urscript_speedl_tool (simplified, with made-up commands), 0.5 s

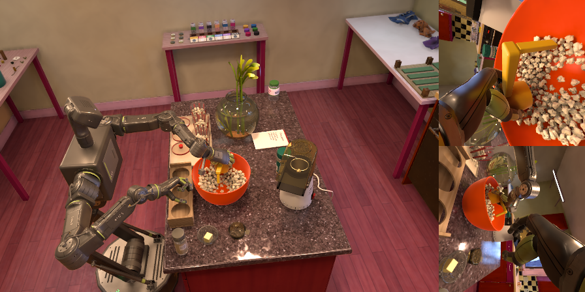R -216 1099 937, 71 70 -6, 32 -25 91, 42, tips 15 19 124, 24 75 125, 6 76 125, -10 40 66, -21 39 59. L -74 1215 1224, -5 87 49, -100 -7 3, 67, tips 17 -6 125, 21 -88 126, 4 -89 125, -13 -90 121, -28 -85 109. Base. Camera 2267, -5 66 75, 100 7 0

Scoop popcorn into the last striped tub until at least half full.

right: speedl(in_tool([0.000, -0.001, 0.000, 0.00, 0.00, 0.00]), a=5)
right: rq_move(143)
right: set_thumb([0.000, 0.000, 0.000])
right: set_index([0.000, 0.000, 0.000])
right: set_middle([0.000, 0.000, 0.000])
right: set_ring([0.000, 0.000, 0.000])
right: set_little([0.000, 0.000, 0.000])
left: speedl(in_tool([-0.028, 0.005, -0.062, 0.01, -0.35, -0.01]), a=5)
left: rq_move(115)
left: set_thumb([0.000, 0.000, 0.000])
left: set_index([0.000, 0.000, 0.000])
left: set_middle([0.000, 0.000, 0.000])
left: set_ring([0.000, 0.000, 0.000])
left: set_little([0.000, 0.000, 0.000])
set_base([0.000, 0.000, 0.000])
